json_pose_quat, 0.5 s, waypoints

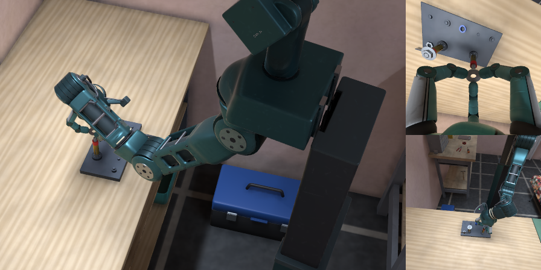R 536 -109 125, 0 0 -100, 0 100 0, 24, tips 0 -20 136, 17 10 136, -18 10 136. Base. Camera -150 828 1432, 24 -61 -75, -91 -42 5
{"arm": {"position": [0.536, -0.109, 0.125], "rotation": [0.001, 0.001, 1.000, 0.000], "gripper": 0.024, "thumb": [0.000, -0.020, 0.136], "index": [0.017, 0.010, 0.136], "middle": [-0.018, 0.010, 0.136]}, "base": [0.000, 0.000, 0.000]}

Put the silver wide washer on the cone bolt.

{"arm": {"position": [0.536, -0.109, 0.096], "rotation": [0.000, 0.002, 1.000, 0.000], "gripper": 0.009, "thumb": [0.000, -0.018, 0.135], "index": [0.014, 0.008, 0.134], "middle": [-0.013, 0.007, 0.134]}}
